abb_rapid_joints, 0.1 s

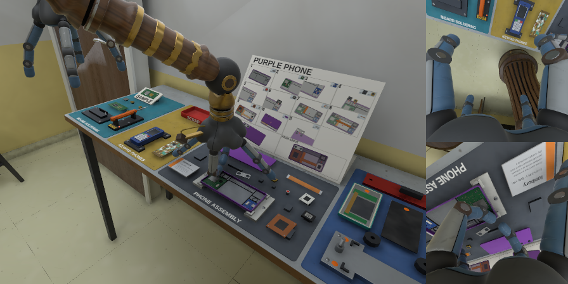R joints -67 63 128 96 -48 -55 -49, 552 -133 17, 12 -1 -99, 99 -5 12, 15, tips 0 -16 161, 144 0 160, 0 18 163, -146 0 158. L joints 72 38 -89 123 43 -116 168, 523 267 269, 0 0 -100, 61 -79 0, 195, tips 0 110 179, 110 0 179, 0 -110 179, -110 0 179. Torso joints 576. Camera -20 -267 469, 82 23 -53, 29 -96 3
T_ROB_R: MoveAbsJ [-67.0,63.1,128.2,96.1,-47.8,-55.2,-49.1], vmax, fine, tool0;
T_ROB_R: g_MoveTo 15.0;
T_ROB_R: Set_thumb [0.0,-16.2,160.7];
T_ROB_R: Set_index [143.6,0.0,159.8];
T_ROB_R: Set_middle [0.0,18.4,163.3];
T_ROB_R: Set_ring [-145.6,0.0,157.8];
T_ROB_L: MoveAbsJ [71.6,38.2,-89.4,123.3,43.5,-115.8,167.9], vmax, fine, tool0;
T_ROB_L: g_MoveTo 195.4;
T_ROB_L: Set_thumb [0.0,109.8,178.8];
T_ROB_L: Set_index [109.8,0.0,178.8];
T_ROB_L: Set_middle [0.0,-109.8,178.8];
T_ROB_L: Set_ring [-109.8,0.0,178.8];
Set_torso [576.3];

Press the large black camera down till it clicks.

T_ROB_R: MoveAbsJ [-66.6,61.9,128.5,94.1,-47.3,-54.1,-48.4], vmax, fine, tool0;
T_ROB_R: g_MoveTo 16.8;
T_ROB_R: Set_thumb [0.0,-18.1,163.1];
T_ROB_R: Set_index [146.2,0.0,157.3];
T_ROB_R: Set_middle [0.0,17.9,163.4];
T_ROB_R: Set_ring [-145.5,0.0,157.9];
T_ROB_L: MoveAbsJ [71.4,38.3,-89.2,123.0,43.5,-115.7,167.9], vmax, fine, tool0;
